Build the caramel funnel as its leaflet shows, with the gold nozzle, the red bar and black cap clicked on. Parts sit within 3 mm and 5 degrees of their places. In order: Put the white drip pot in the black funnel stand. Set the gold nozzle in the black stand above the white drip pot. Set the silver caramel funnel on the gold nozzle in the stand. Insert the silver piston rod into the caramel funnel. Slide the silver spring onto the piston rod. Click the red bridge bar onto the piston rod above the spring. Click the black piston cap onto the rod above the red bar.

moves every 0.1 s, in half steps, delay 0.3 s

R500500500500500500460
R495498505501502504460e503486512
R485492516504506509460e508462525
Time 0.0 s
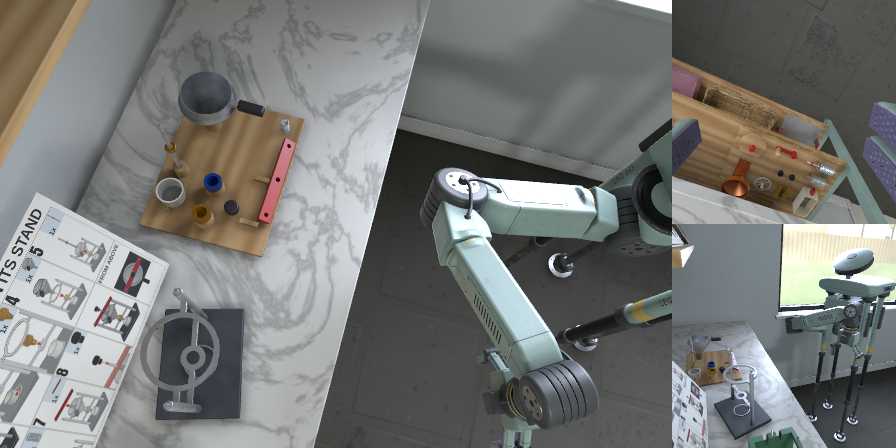C570 R581730260500600500517500401120e565709339

R473486527506510515460e517434539
R465482535507514521460e528414551
R459480543508518525467e538406555
R456476547509518529500e535424545
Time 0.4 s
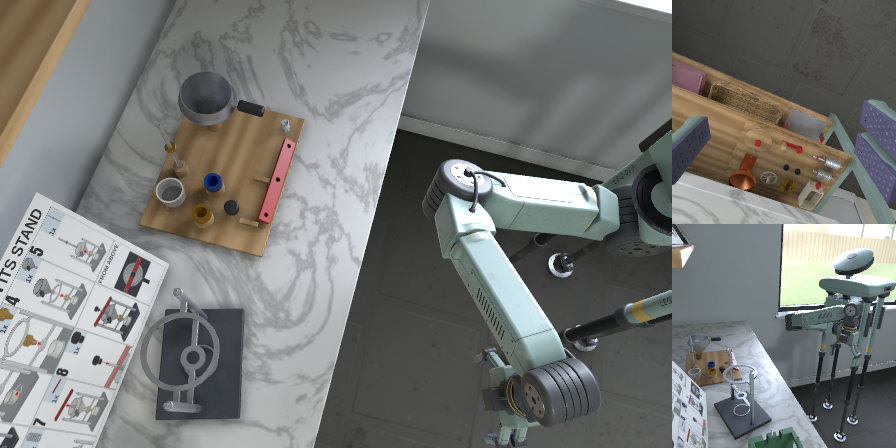C570 R578728262494600503513503401102e567701343

R452476550509518529500e527450537
R452476548507518529500
R452476548507518531500
R452474550507518531500
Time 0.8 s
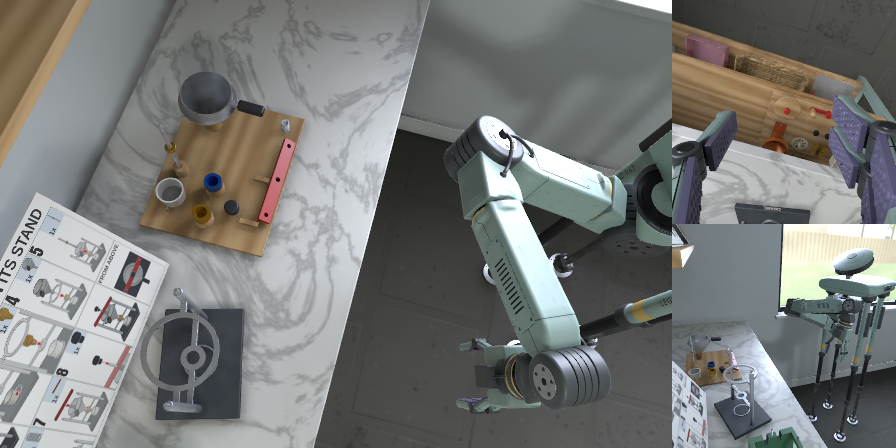C570 R567723273473596512497511401069e574686353

R452476550505518532500
R452476548503518532500
R452476548503516532500
R452474550503516532500e513496528
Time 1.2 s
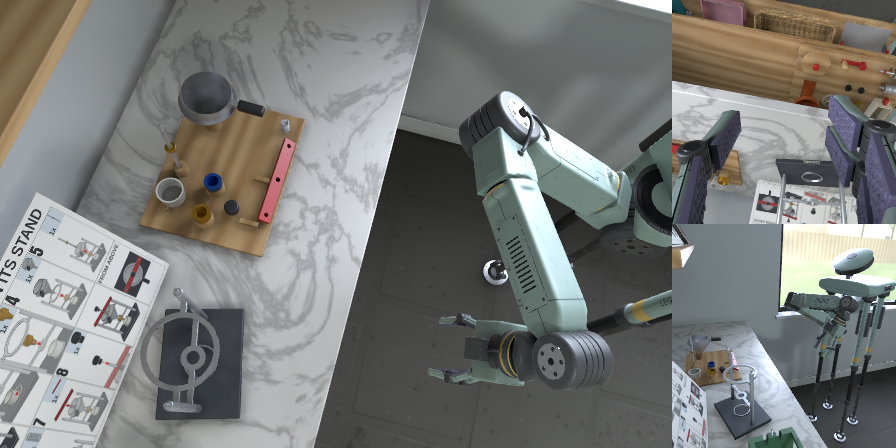C570 R558719283457588519483513402069e578680360

R452474550504516534500e513498528
R452476550502516534500e517492529
R455476545501514533500
R461476542501512531500
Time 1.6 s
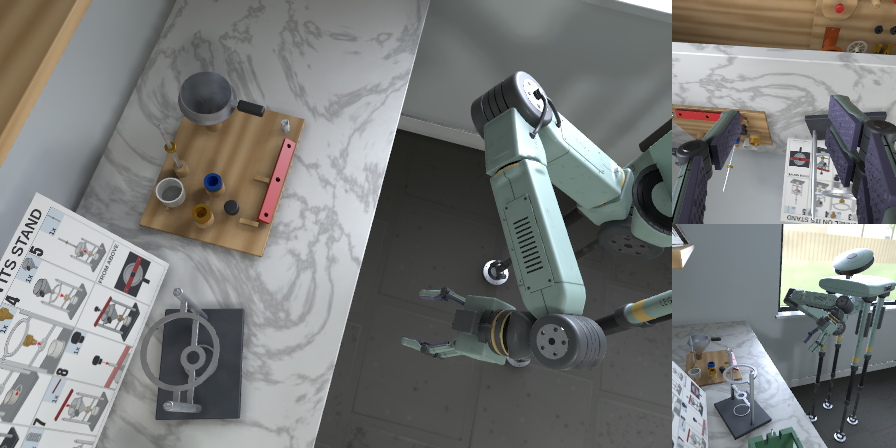C570 R548713293440575527469509405069e582678366

R467482534502510524500
R475488526500506518500
R485492516501504512500
R494496508
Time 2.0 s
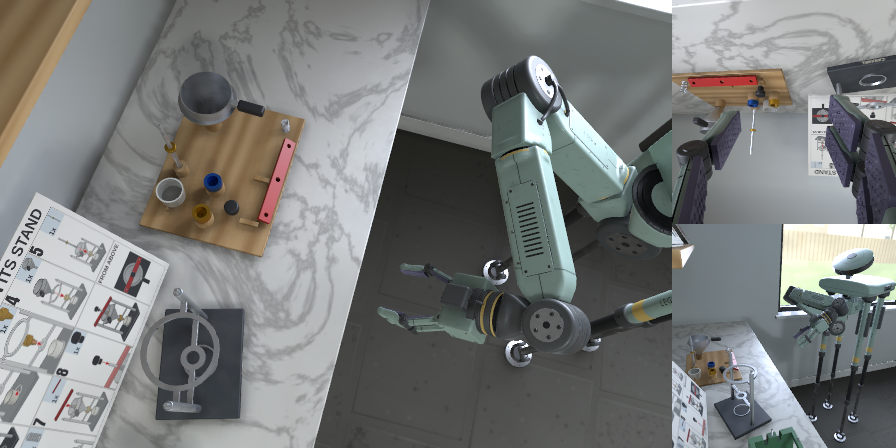C570 R539709302428560534458502409069e586675371

R500498500500500500500
hold
hold
B503501498
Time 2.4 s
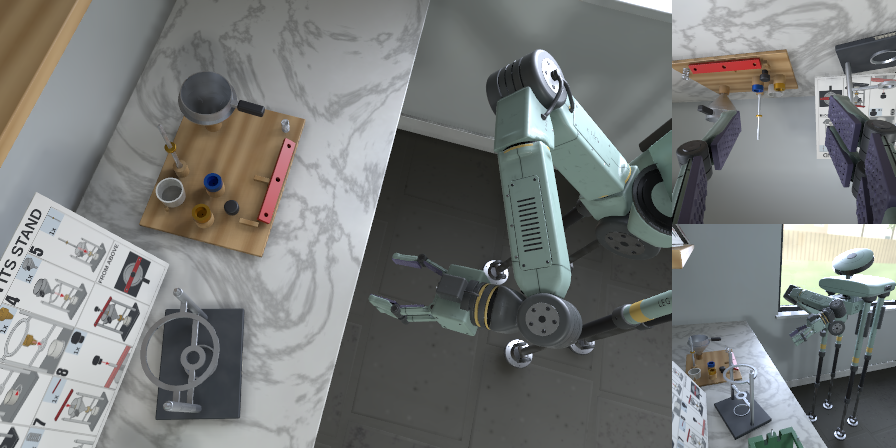C570 R538708304426557535457500410069e587674373

B510505492
B521509483
B532513475
B541517467
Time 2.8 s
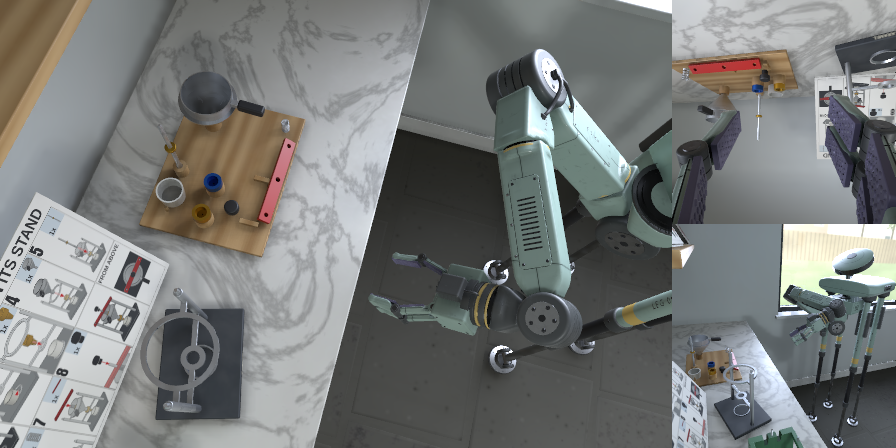C570 R536707305426557535457500410069e586674373

B549520461
B555523456
B560524452
B562525450
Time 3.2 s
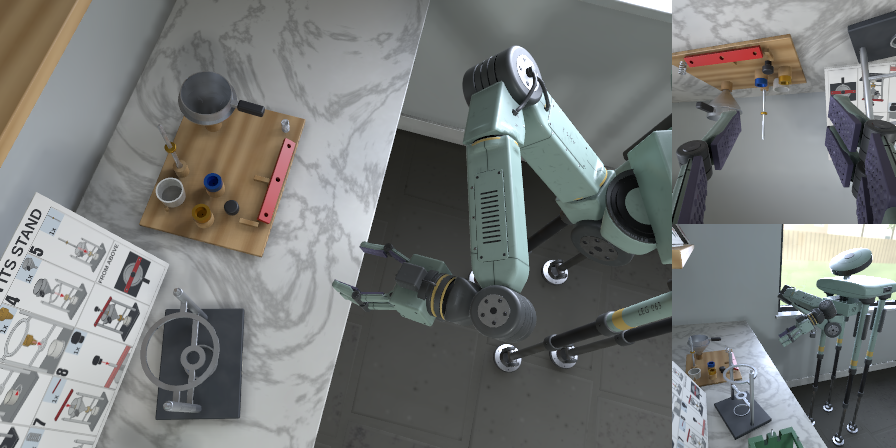C570 R515707313430557543447500415069e574674375

B564525449
B563525450
B561524452
B555522456
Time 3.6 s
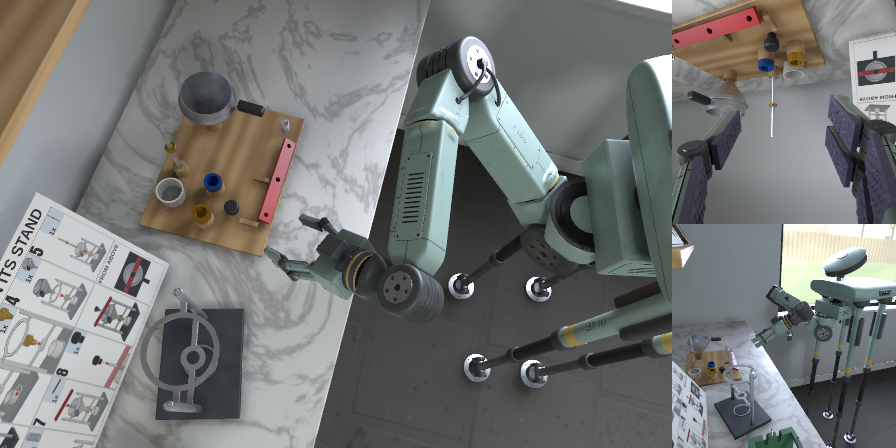C570 R491708325436558552437500422069e555674380

B548520461
B541517466
R500500500 B532513474
B522509482
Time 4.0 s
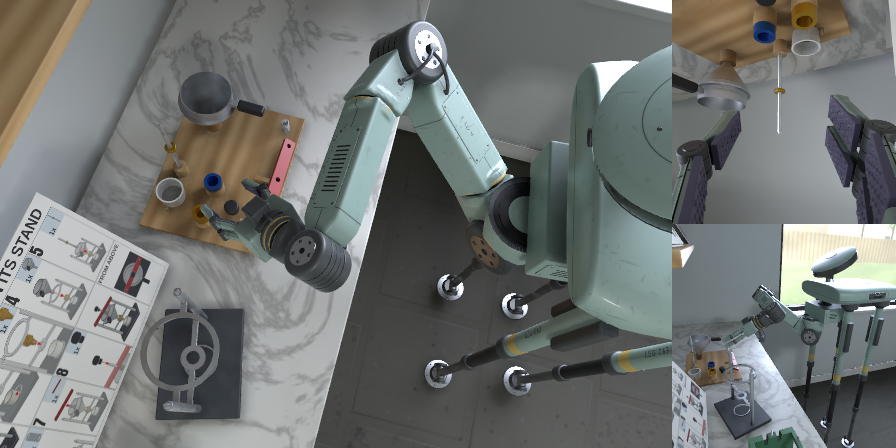C570 R467708341444558559427500431069e539674387

B511505491
hold
hold
hold
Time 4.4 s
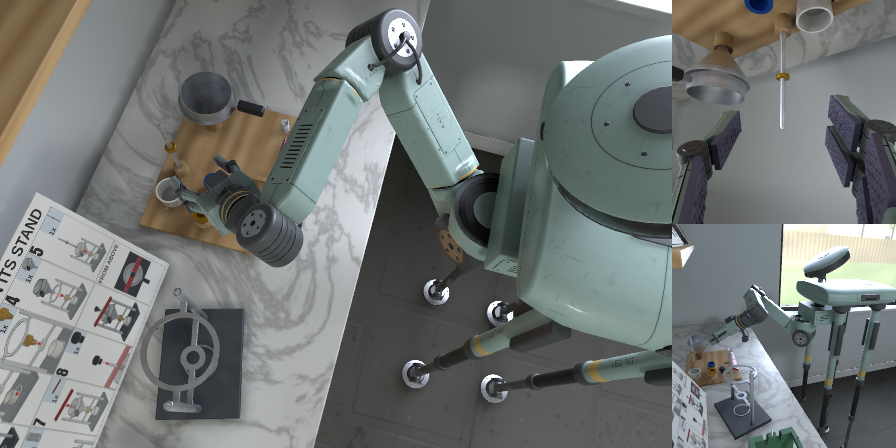C570 R457708349448558563423500436069e532674391

hold
hold
hold
R489516505
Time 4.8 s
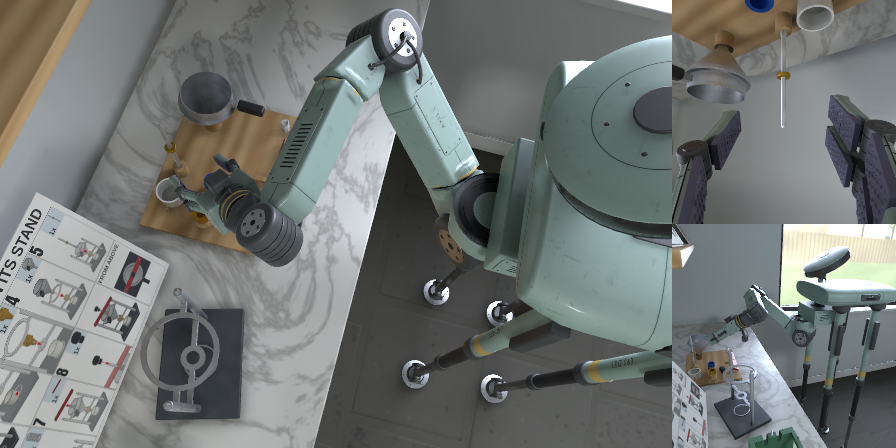C570 R458708349447557563424500436069e532674391

R477534507
R462554513
R455566517
R447576521
R445580519e467542501
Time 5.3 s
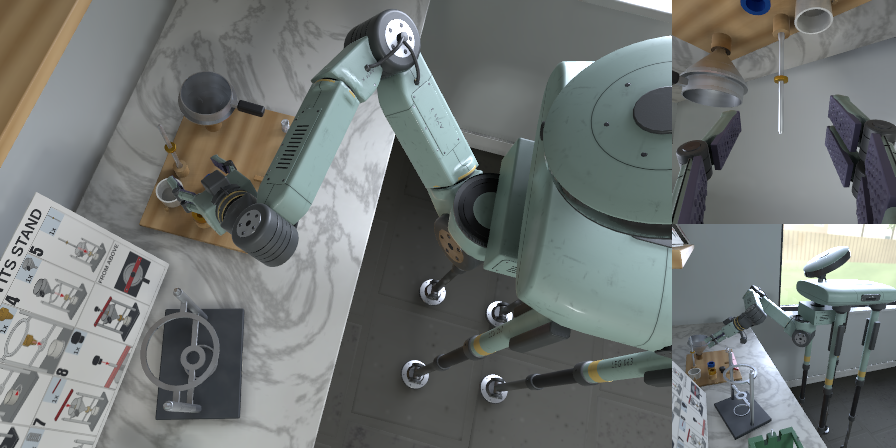C570 R454714351447558563423500436069e530677391

R447576519500500500500e467544501
R453570517
R464552513
R475536508
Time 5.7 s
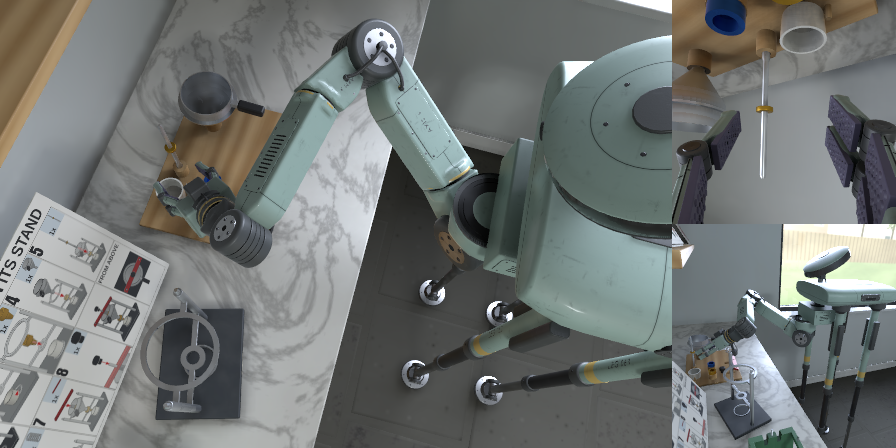C570 R444728354448557563423501436069e523685392

R487518505
hold
hold
R500500500
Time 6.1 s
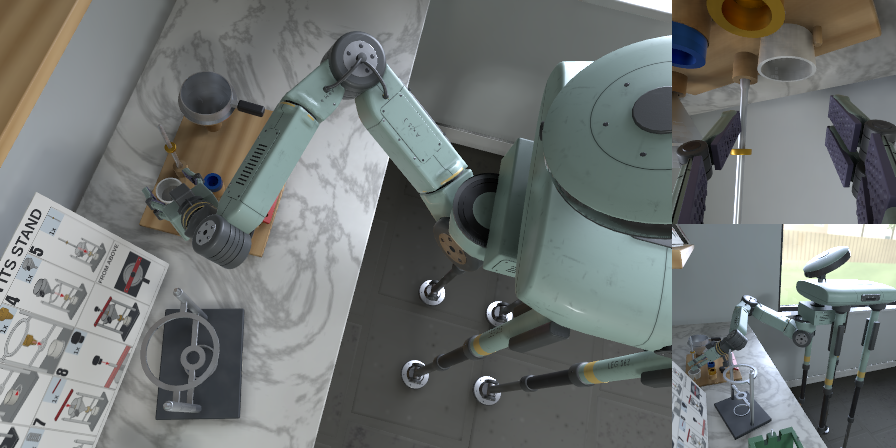C570 R437738357448557563423501436069e520689391

R500504500500502500500
R497516503
R494530508
R492542510
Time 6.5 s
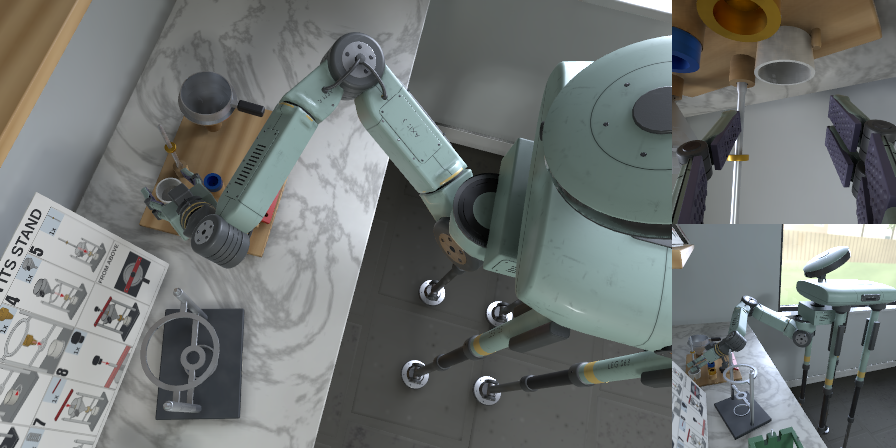C570 R437739357448557563423500436069e520689391

R490546511
R492540508
R494534508
R497518503
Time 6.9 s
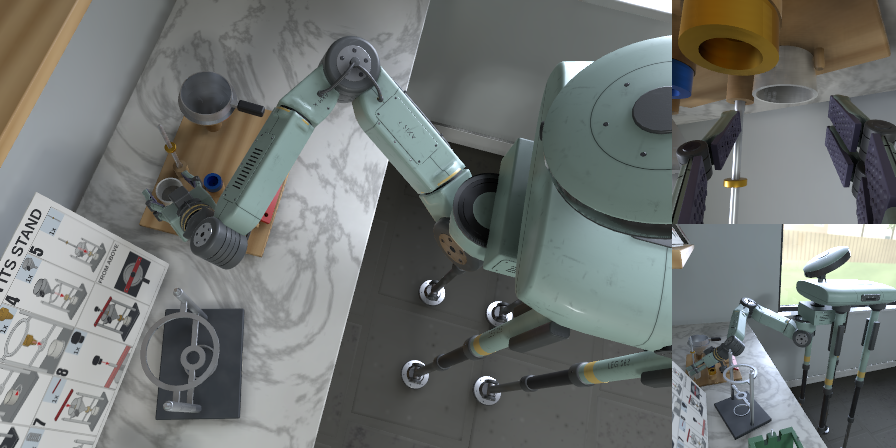C570 R435746359448557564423500437069e519692392

hold
R500500500
R500500502498500500481
hold
